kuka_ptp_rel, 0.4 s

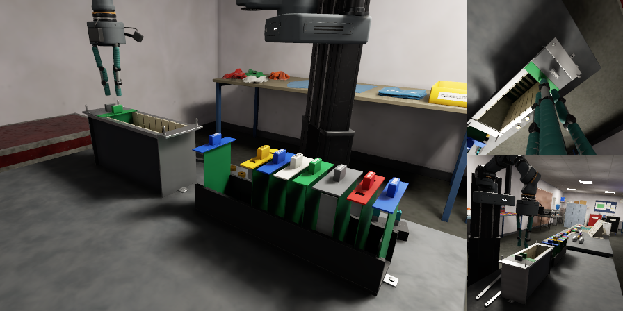R joints 13 -31 67 63 -16 59 -43, 666 113 253, -1 -1 -100, 71 -70 0, 27. Torso joints 971. Base. Camera 411 1101 408, -12 -93 -36, -99 12 2

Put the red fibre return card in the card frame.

PTP_REL {A1 0.13, A2 -0.13, A3 -0.16, A4 0.23, A5 0.05, A6 -0.11, A7 0.03}
SET_base({forward -1.0, left 0.9, turn_left 4.46})
